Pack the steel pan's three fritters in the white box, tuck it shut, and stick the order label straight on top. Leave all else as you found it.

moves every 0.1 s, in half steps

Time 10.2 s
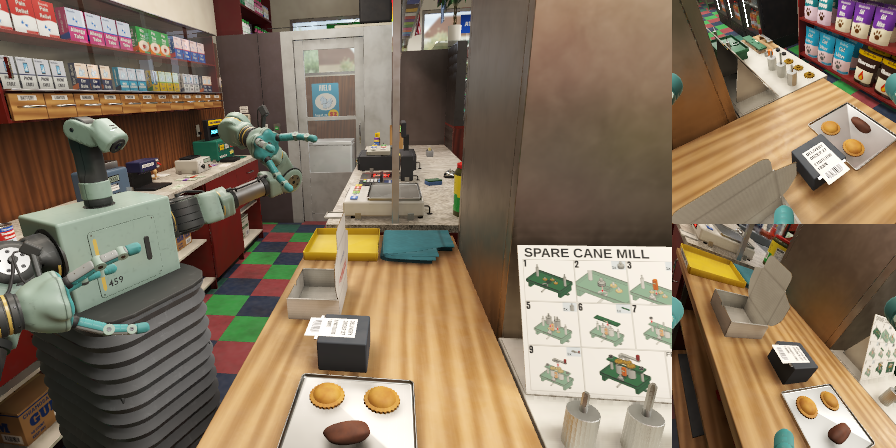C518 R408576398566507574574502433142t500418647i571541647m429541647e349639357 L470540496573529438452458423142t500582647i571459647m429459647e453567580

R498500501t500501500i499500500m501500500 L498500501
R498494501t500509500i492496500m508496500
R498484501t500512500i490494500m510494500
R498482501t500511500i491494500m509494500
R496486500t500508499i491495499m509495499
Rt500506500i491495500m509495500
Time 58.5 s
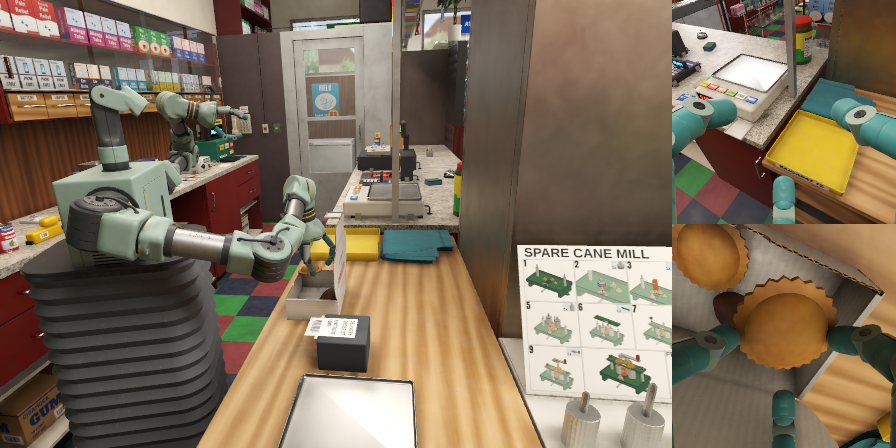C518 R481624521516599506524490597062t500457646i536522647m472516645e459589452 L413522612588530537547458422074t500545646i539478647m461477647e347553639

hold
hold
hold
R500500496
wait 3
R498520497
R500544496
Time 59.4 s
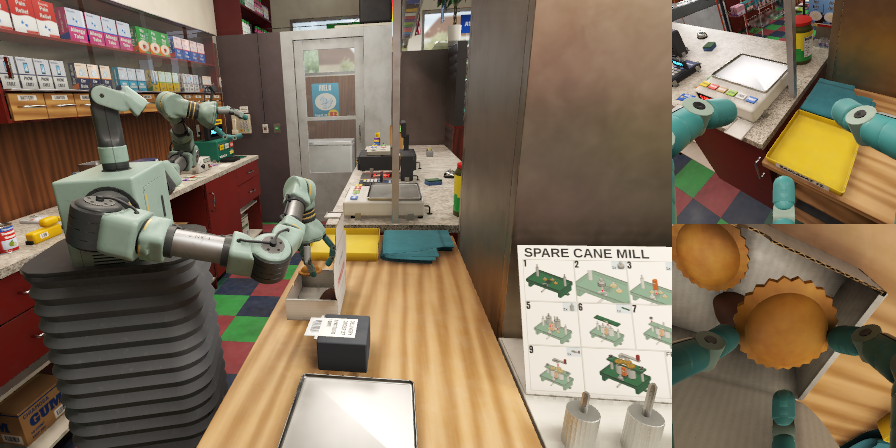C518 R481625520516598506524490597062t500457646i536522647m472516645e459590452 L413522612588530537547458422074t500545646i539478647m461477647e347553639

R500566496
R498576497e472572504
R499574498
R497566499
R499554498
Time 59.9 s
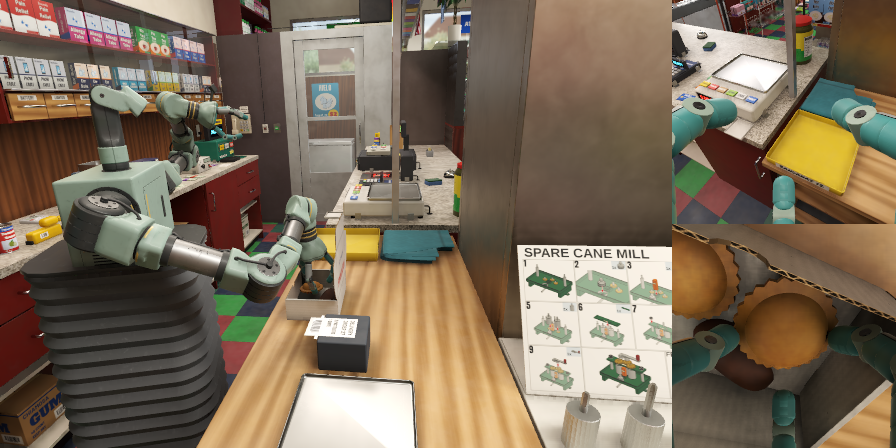C518 R482639520516599506524490597062t500457646i536522647m472516645e454602453 L413522612588530537547458422074t500545646i539478647m461477647e347553639

R498542497t500504500i495494499
R498526497t500501500i498498500
Rt500499500i501500500m499500500
Rt500498500i502501500m498501500
Rt500497500i504502500m496502500
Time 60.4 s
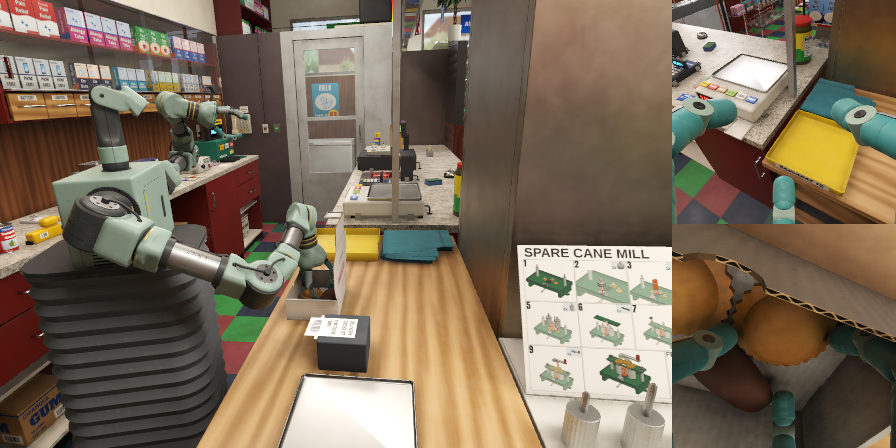C518 R482644520516599506524490597065t500455646i537523647m471516645e452606453 L413522612588530537547458422074t500545646i539478647m461477647e347553639

Rt500496500i504502500
Rt500497500i504502500m497502500
Rt500499500
Ri503501500
hold
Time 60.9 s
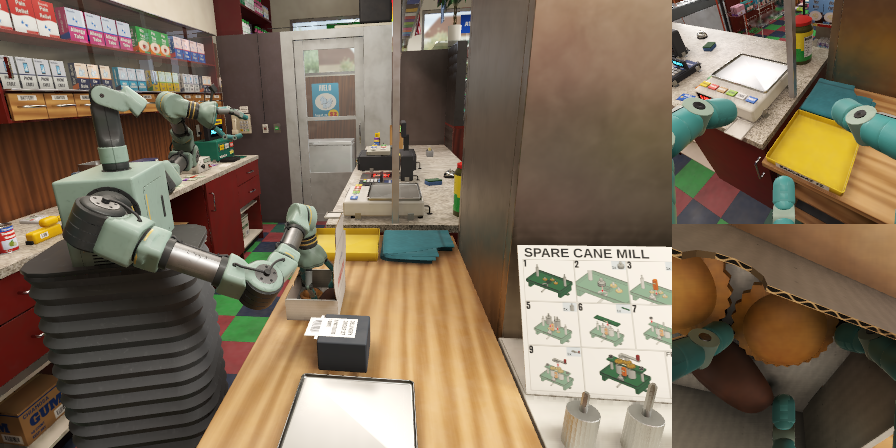C518 R482644520516599506524490597072t500453646i540525647m468518645e452606453 L413522612588530537547458422074t500545646i539478647m461477647e347553639

hold
Ri502501500
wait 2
R499476498 Lt500492500i493504500m507504500
R499450498t500502500 Lt500488500i489506500m510506500
R499414498i500500499m499500500 Lt500488500i489506500m511506500
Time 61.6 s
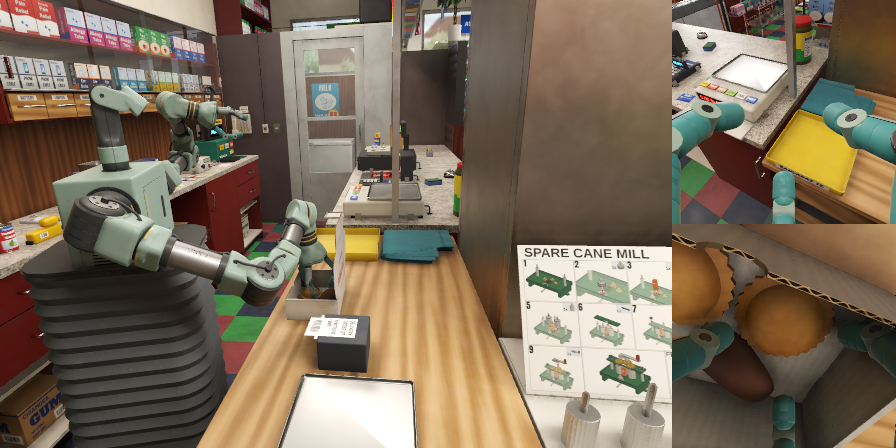C518 R482640520516599506524490597073t500453646i542525647m468519645e453604452 L413522612588530537547458422059t500537647i532481647m467481647e347553639

R496394498502504499500t500504500i497497500m502499501e537416498 Lt500488500i489506500m511506500
R492392498503516501500t500511500i490493500m509495501e536410496 Lt500497500i498501499m502501499
R484402498506528501500t500512500i490493500 Lt500493498i490506497m509506497
R483418499508538502500t500512500i490494500m509495500 Lt500497500i497502500m503502500
R480432499509542503500t500512500i489494500m504498500 Lt500496501i497502501
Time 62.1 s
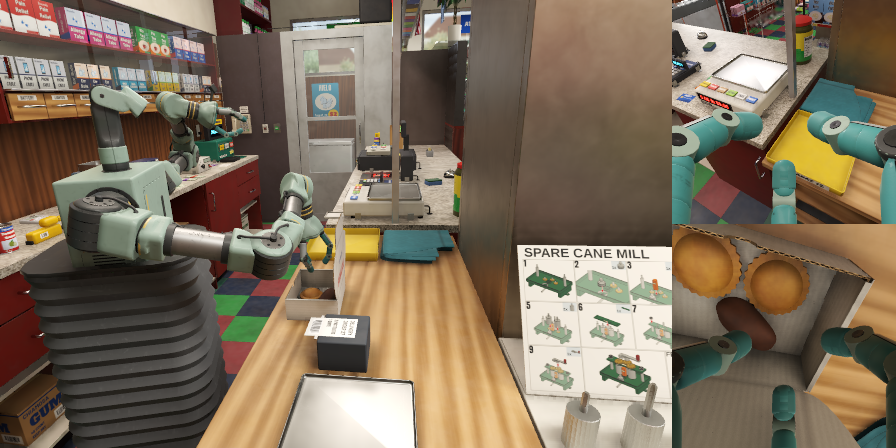C518 R480620521517598507538487592048t500467646i531518647m476513646e460587451 L413522612588530537547458422037t500527646i522487646m477487646e348553639

R478442500509544503500t500510500i490494500m503498500 Lt500497501i499501501m502501501
R478448500509542503500t500505500i491495500 Lt500494498i491505497m509505497
R483462499507530503500t500503500i495497500 Lt500485494i480511491m520511491
Rt500502499i497498499m503499499 Lt500501500i500500501m500500501
Rt500507498i493496497m508496497 Lt500504502i506496503
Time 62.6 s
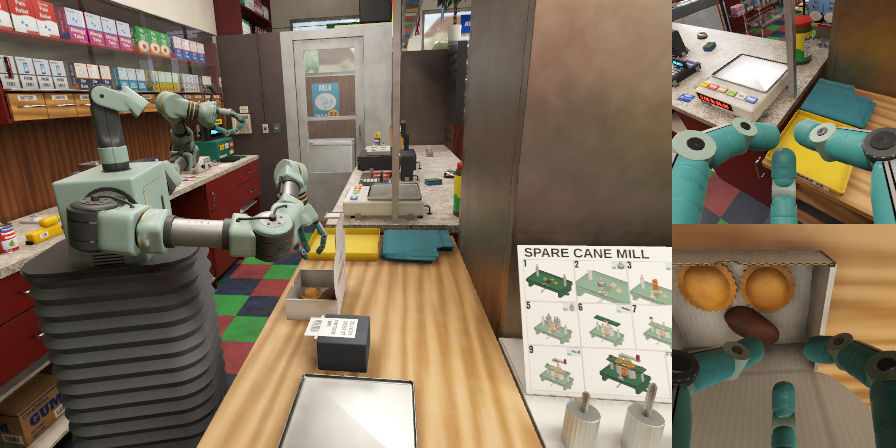C518 R477612521517598508557484580032t500476646i521512646m479512646e462576450 L413522612588530537547458422017t500519644i513492644m487492644e348553639

Rt500500501i499500500m500500501
Rt500498501m498501501 Lt500503501
Lm498499500
B498503497
Li501500500 B491510488
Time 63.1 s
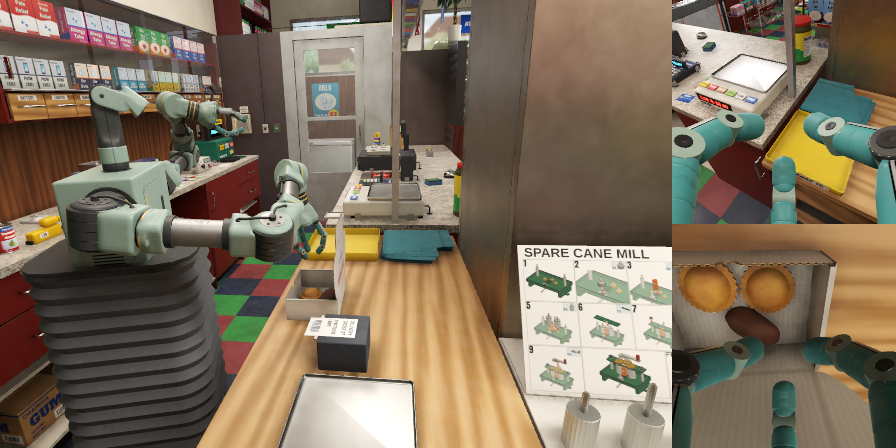C518 R476612520516598508558484580032t500475647i520512646m479512646e462575450 L414522612588530536546458422032t500524646i521488647m479488647e348553639

Ri501500500 B481522475
B471533463
B464542454
B461546449
B460547447
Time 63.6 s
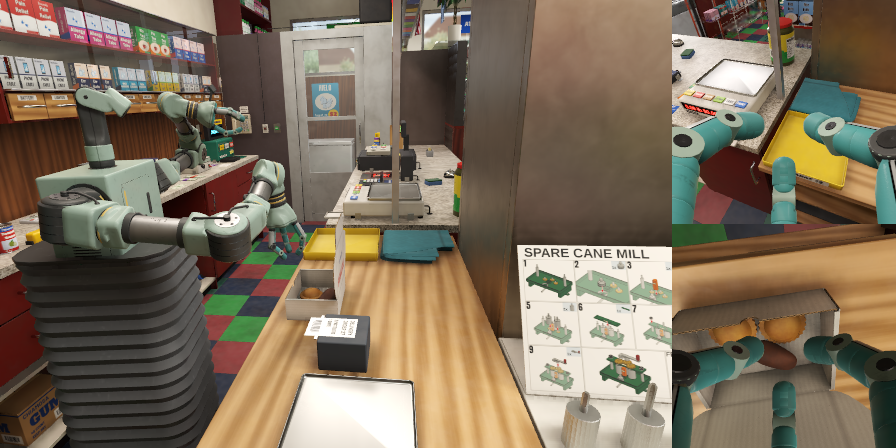C518 R460612519518598505569484571033t500475647i521512646m479512646e439575450 L410522619593529523534458416033t500524646i521488647m479488647e350553654

B463544450
B468538457
B475529467
B484517480
hold
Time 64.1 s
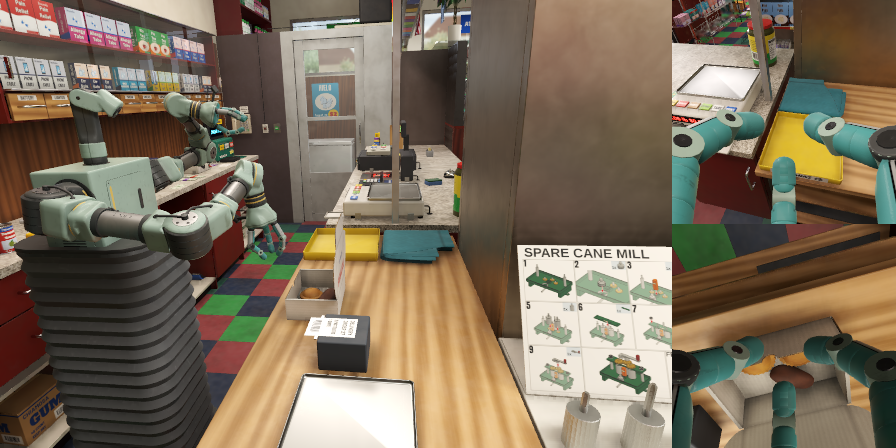C518 R447612520518598502577484562033t500475647i521512646m479512646e415575455 L410522626595530511524458413033t500524646i521488647m479488647e356553668

hold
hold
hold
hold
hold
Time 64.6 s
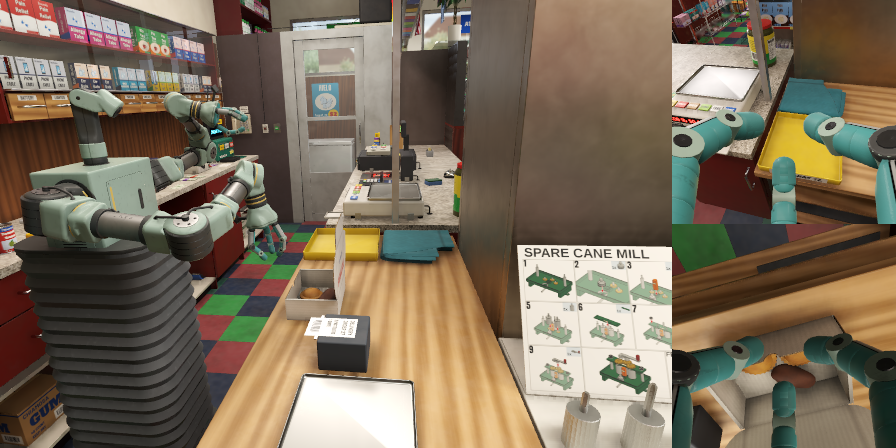C518 R448612520518598503577484562033t500475647i521512646m479512646e415575455 L411522625595530512524458413033t500524646i521488647m479488647e356553668

hold
hold
hold
hold
hold
hold
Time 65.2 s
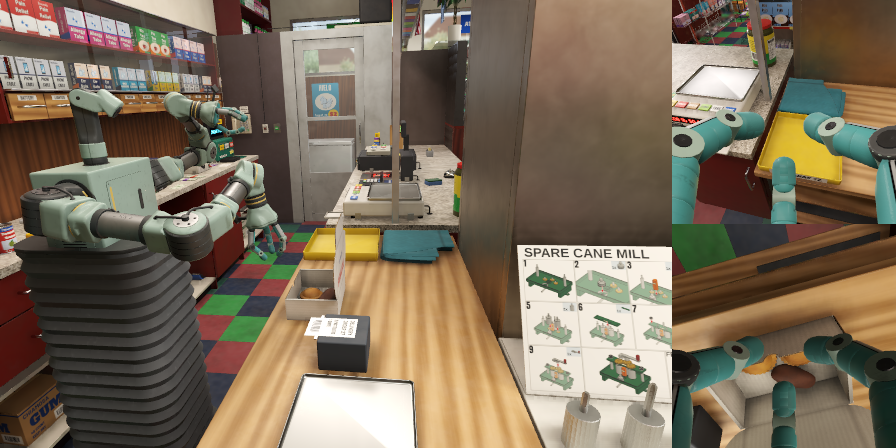C518 R448612519518598503577484562033t500475647i521512646m479512646e415575455 L411522625595530512524458412033t500524646i521488647m479488647e356553668

L500500496
L502500492501504502500
L507502488505506504500
L511504484506510506500
L516506478507514507500
